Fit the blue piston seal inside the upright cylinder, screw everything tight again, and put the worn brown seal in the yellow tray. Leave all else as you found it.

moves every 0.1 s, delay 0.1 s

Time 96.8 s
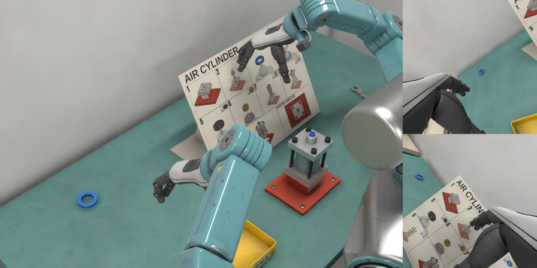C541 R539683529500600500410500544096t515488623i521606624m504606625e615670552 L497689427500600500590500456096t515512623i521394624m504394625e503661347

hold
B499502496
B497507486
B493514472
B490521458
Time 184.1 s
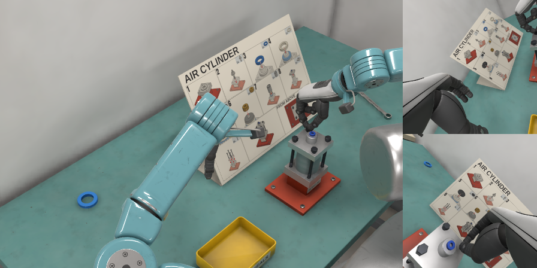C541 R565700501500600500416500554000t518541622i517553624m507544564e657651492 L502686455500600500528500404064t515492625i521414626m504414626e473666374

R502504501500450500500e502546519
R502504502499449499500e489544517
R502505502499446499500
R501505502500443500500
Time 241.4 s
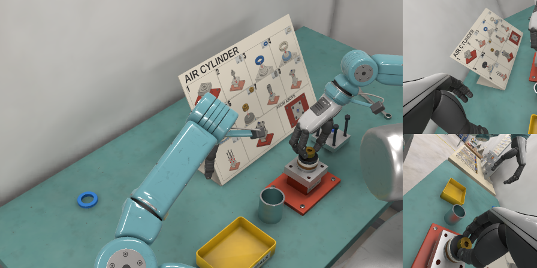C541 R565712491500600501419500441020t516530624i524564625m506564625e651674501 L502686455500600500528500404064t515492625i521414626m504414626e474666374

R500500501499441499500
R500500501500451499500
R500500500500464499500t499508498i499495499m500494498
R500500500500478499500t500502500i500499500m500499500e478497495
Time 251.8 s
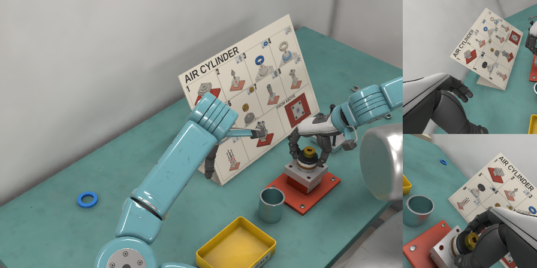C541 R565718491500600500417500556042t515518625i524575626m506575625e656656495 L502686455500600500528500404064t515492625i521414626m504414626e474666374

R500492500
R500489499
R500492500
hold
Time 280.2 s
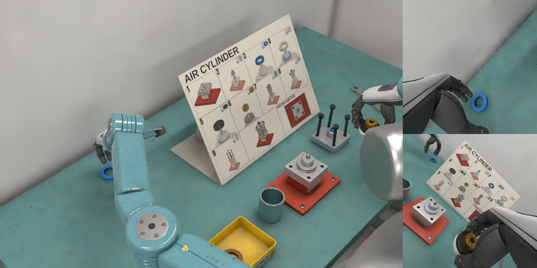C541 R600701499500600500430500571042t515518624i525575626m506575625e690664485 L448728493501600499564499423064t515493624i521414625m504413625e482685404

L500500500
hold
B501500500
B509500500
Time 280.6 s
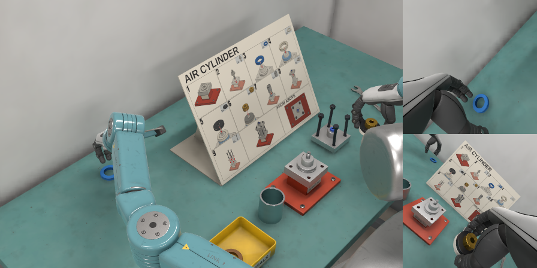C541 R600701499500600500430500571042t515518624i525575626m506575625e690664485 L448728493500600500564500423064t515493624i521414625m504413625e482685404

B521500500
B528500500
B524500500
hold
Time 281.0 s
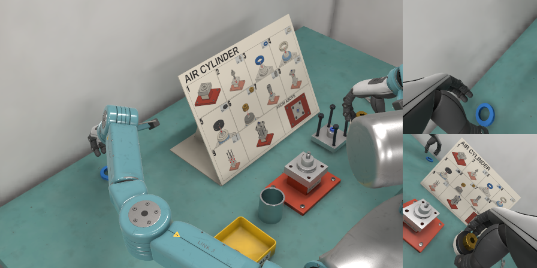C541 R595701507500600500430500571042t515518624i525575626m506575625e686664491 L443729501500600500564499423064t515493624i521414625m504413625e478686410

hold
hold
hold
hold
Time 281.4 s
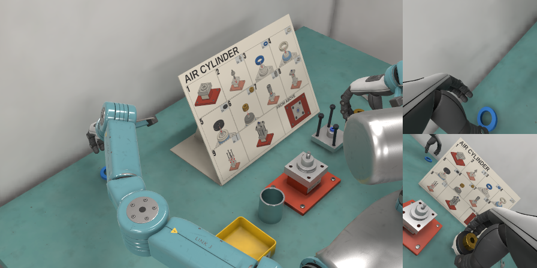C541 R595700507500600500430500571042t515518624i525575626m506575625e685664493 L443728501500600500564500423064t515493624i521414625m504413625e476685412

hold
hold
Ri498492499m501494498
hold
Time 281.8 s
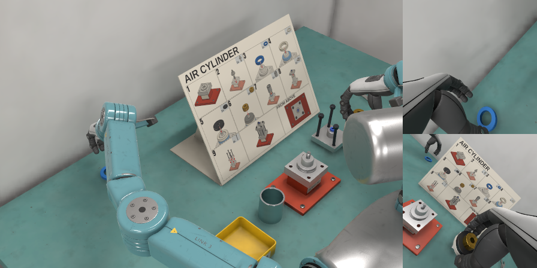C541 R595701507500600500430500571042t515518624i525575626m506575625e685664493 L443728501500600500564500423064t515493624i521414625m504413625e476685412

hold
L500511500t500499500i500501500m500501500
L500522499
L499526499
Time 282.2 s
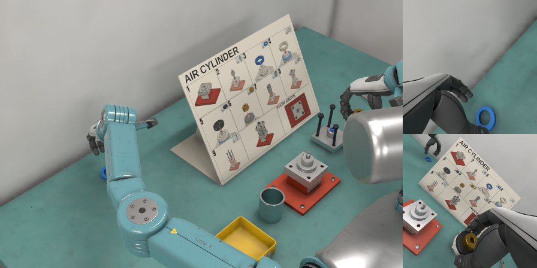C541 R595701507500600500430500571042t515518624i524575626m506575625e685664493 L443731501500600500564500423064t515492624i521414625m504414625e476686412

L499522500
L500517500
L501512500
L500507500
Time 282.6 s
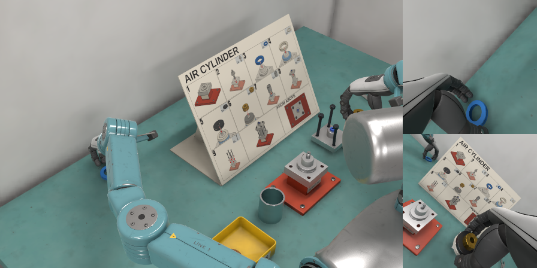C541 R595701507500600500430500571042t515518624i524575626m506575625e685664493 L442739501500600500564499423063t516492624i521415625m504414625e476691412

hold
L500502500500500500500
Lt500497500i500503500m500503500
Lt500492500i500509500m500508500
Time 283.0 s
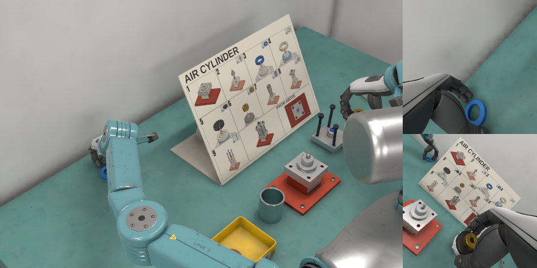C541 R595701507500600500430500571042t515518624i524575626m506575625e685664493 L442740501500600500564500423062t516492624i521415625m504415625e476692412

Lt500488500i500512500m500512500
Lt500488500i500510500m500511500
Li500505500m500505500
Lt500499500i500501500m500499500
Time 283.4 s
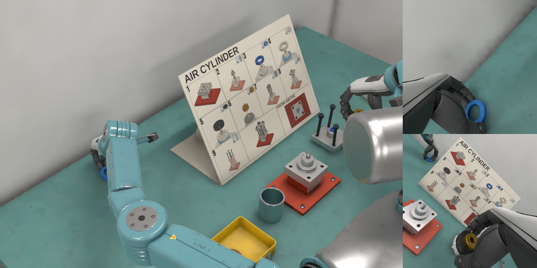C541 R595701507500600500430500571042t515518624i524575626m506575625e685664493 L442740501500600500564500423045t515485625i521425626m504426625e476692412

Lt500494499i500504499m500501499
Lt500489498i500507499m500503499
Lt500487498i500508499m500504499
Lt501486498i499510498m500505499
Lm500506499
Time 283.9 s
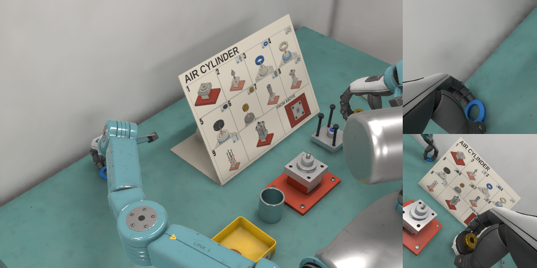C541 R595701507500600500430500571042t515518624i524575626m506575625e685664493 L442740501500600500564500423043t515484624i521426625m504426625e476692412

hold
hold
L500494499
L500485499
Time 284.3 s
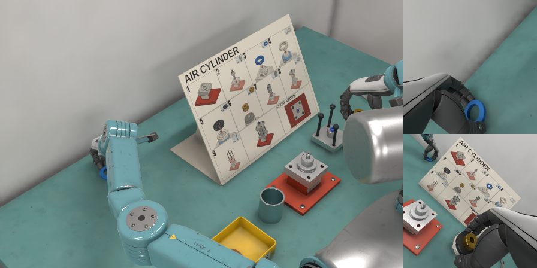C541 R595701507500600500430500571042t515518624i524575626m506575625e685664493 L442740501500600500564500423043t515484624i521426625m504426625e476692412

L500476500
L500475500
L500483500
hold
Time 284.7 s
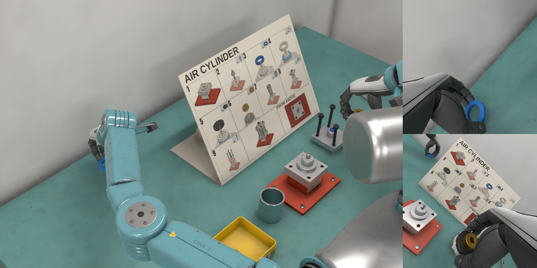C541 R595701507500600500430500571042t515518624i524575626m506575625e685664493 L442731501500600500564500423043t515484624i521426625m504426625e476688412

hold
hold
B496500500
B485501500
B475501501
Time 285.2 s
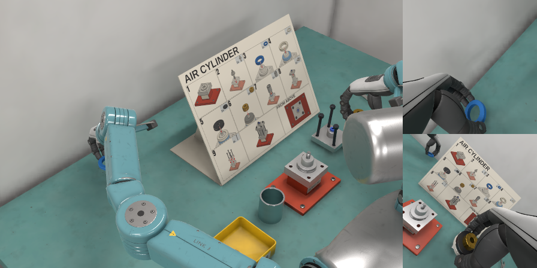C541 R595701507500600500430500571042t515518624i524575626m506575625e686664491 L443731501500600500564500423043t515484624i521426625m504426625e477687410

B473501501
B483501500
hold
hold
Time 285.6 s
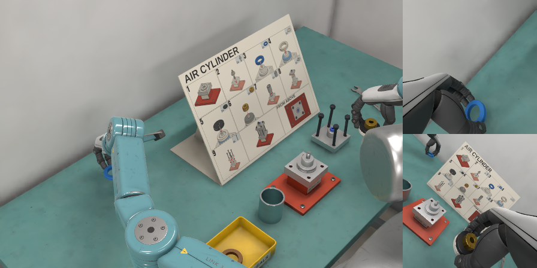C541 R600700498500600500429500571042t515518624i524575626m507575625e690664484 L448730491500600500564500423043t515484624i521426625m504426625e481687403

hold
hold
hold
hold
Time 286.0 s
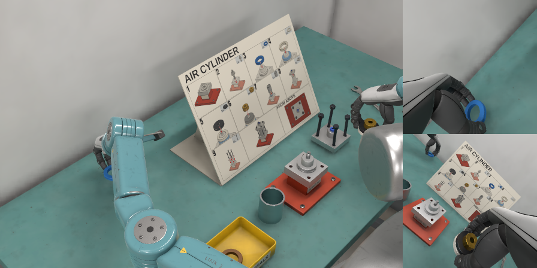C541 R600701499500600500429500571042t515518624i524575626m507575625e690664485 L447730492500600500564500423043t515484624i521426625m504426625e481687403

L505492498500501500500
L513484496500503500500
L526482492500505500500
L539487489500507500500
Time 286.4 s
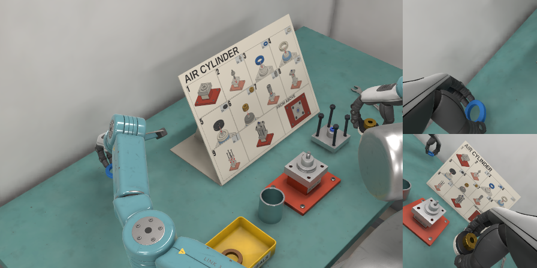C541 R600701499500600500429500571042t515518624i524575626m506575625e690664485 L451726491500600500562500422043t515484624i521426625m504426625e479686400

L550491486500509500500
L557492484500511500500
L561494483499512499500e494496486
L561494483499512499500e496494491
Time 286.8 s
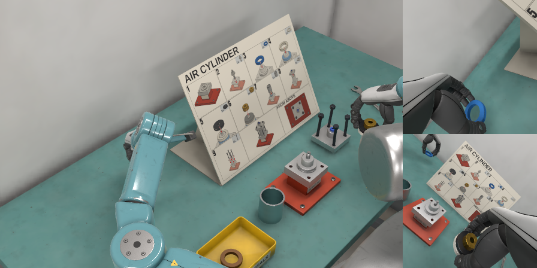C541 R600701499500600500429500571042t515518624i524575626m507575625e690664485 L472722486499600501551501414043t515484624i521426625m504426625e475685392

L561494484499512499500e499495497
L561494486499511499500e501496502
L563491490499511499500
L563490495499512499500
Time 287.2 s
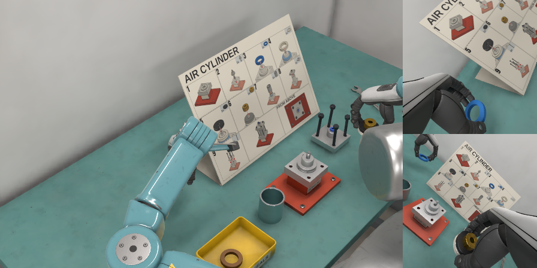C541 R600701499500600500429500571042t515518624i524575626m506575625e690664485 L498720480499600501536501407043t515484624i521426625m504426625e475683392

L562487502500512499500
L561485507500512500500
L560484511500511500500e523487534
L559484512499511500500e526486534
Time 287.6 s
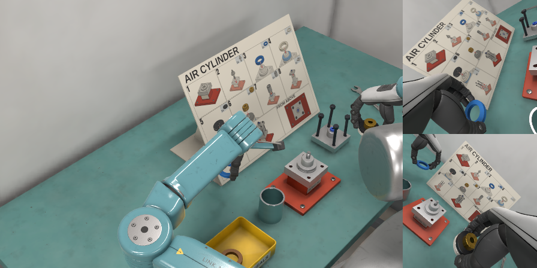C541 R600701499500600500429500571042t515518624i524575626m507575625e690664485 L521715481500600501521501402043t515484624i521426625m504426625e480681401

L559483513499511499500e529486533
L559483514500512499500e533486532
L556486513501511500500
L552489512501510500500
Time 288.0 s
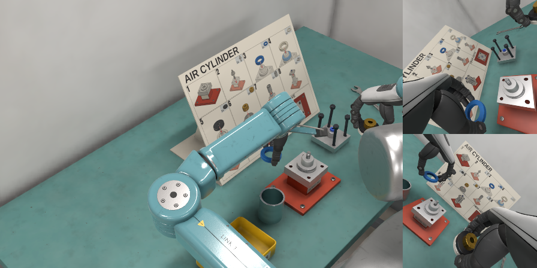C541 R600701499500600500429500571042t515518624i524575626m507575625e690664485 L548707488500600500503500400043t515484624i521426625m504426625e496673419

L542499510500508499500
L532509508500506499500t500486498i500509499m501505499
L517515504
L506516501
